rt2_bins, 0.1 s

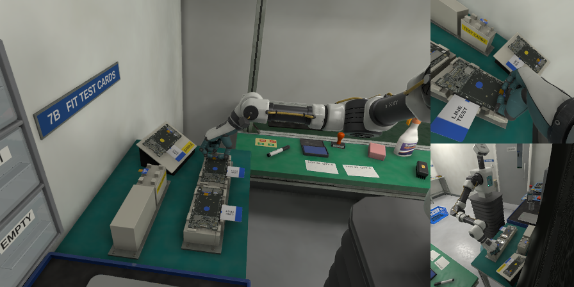R 448 -498 46, 0 14 -99, 100 3 0, 7, tips 18 31 107, 18 63 108, 7 43 74, -10 40 66, -22 39 59. Base. Camera 342 310 594, 11 -85 -51, -99 -16 4

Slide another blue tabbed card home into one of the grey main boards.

0 128 128 130 128 128 128 235 128 128 128 128 128 128 128 128 128 128 128 128 128 128 128 128 128 128
